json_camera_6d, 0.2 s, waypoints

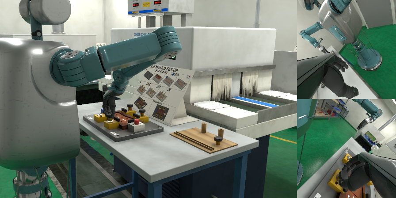R -173 70 1278, 0 97 22, -54 -19 82, 24, tips 15 28 124, 24 67 125, 6 66 124. L -500 -80 1614, -1 97 22, -40 -21 89, 64, tips 15 -7 124, 21 -87 126, 4 -86 125. Base. Camera 442, 1 -97 -23
{"right": {"position": [-0.173, 0.070, 1.278], "rotation": [-0.842, 0.118, -0.527, -0.540, -0.188, 0.820], "gripper": 0.024, "thumb": [0.015, 0.028, 0.124], "index": [0.024, 0.067, 0.125], "middle": [0.006, 0.066, 0.124]}, "left": {"position": [-0.500, -0.080, 1.614], "rotation": [-0.917, 0.080, -0.391, -0.399, -0.210, 0.893], "gripper": 0.064, "thumb": [0.015, -0.007, 0.124], "index": [0.021, -0.087, 0.126], "middle": [0.004, -0.086, 0.125]}, "base": [0.000, 0.000, 0.000]}

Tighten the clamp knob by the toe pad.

{"right": {"position": [-0.173, 0.070, 1.279], "rotation": [-0.998, 0.007, -0.060, -0.060, -0.221, 0.973], "gripper": 0.009, "thumb": [0.018, 0.045, 0.119], "index": [0.023, 0.059, 0.123], "middle": [0.006, 0.061, 0.122]}, "left": {"position": [-0.500, -0.080, 1.614], "rotation": [-0.915, 0.082, -0.395, -0.403, -0.210, 0.891], "gripper": 0.065, "thumb": [0.015, -0.007, 0.124], "index": [0.021, -0.087, 0.126], "middle": [0.004, -0.086, 0.125]}, "base": [0.000, 0.001, 0.000]}
